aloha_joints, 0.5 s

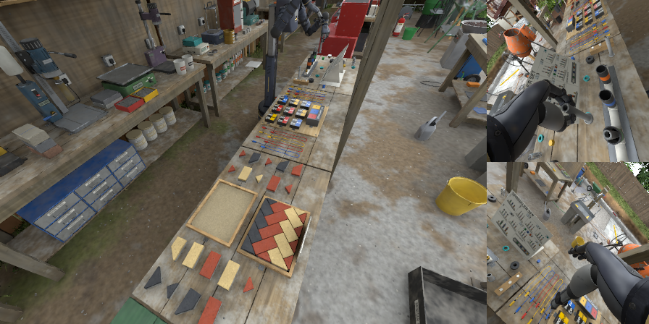R joints 9 75 44 109 92 -108 0, 369 -480 540, 0 0 -100, 97 26 0, 96, tips 15 -12 123, 21 106 124, 4 106 125, -13 107 122, -28 104 102. L joints 24 24 -29 127 51 -94 -11, 407 66 269, 1 0 -100, -42 91 0, 10, tips 15 -32 124, 25 -58 126, 7 -56 125, -10 -43 56, -22 -42 51. Torso joints 848. Base. Camera 700 -2431 959, -33 61 -72, 91 42 -5
[0.414, 0.415, -0.500, 2.215, 0.889, -1.637, -0.196, 0.11, 0.015, -0.032, 0.124, 0.025, -0.058, 0.126, 0.007, -0.056, 0.125, -0.010, -0.043, 0.056, -0.022, -0.042, 0.051, 0.164, 1.310, 0.768, 1.901, 1.600, -1.884, -0.003, 1.00, 0.015, -0.012, 0.123, 0.021, 0.106, 0.124, 0.004, 0.106, 0.125, -0.013, 0.107, 0.122, -0.028, 0.104, 0.102, 0.848, 0.000, 0.000, 0.000]

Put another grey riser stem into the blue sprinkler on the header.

[0.448, 0.296, -0.647, 2.321, 0.771, -1.729, -0.025, 0.00, 0.017, -0.045, 0.120, 0.022, -0.050, 0.123, 0.006, -0.052, 0.123, -0.010, -0.043, 0.056, -0.022, -0.041, 0.051, 0.165, 1.313, 0.767, 1.902, 1.602, -1.883, -0.001, 1.00, 0.015, -0.012, 0.123, 0.021, 0.106, 0.124, 0.004, 0.106, 0.125, -0.013, 0.107, 0.122, -0.028, 0.104, 0.102, 0.847, 0.000, 0.000, 0.000]
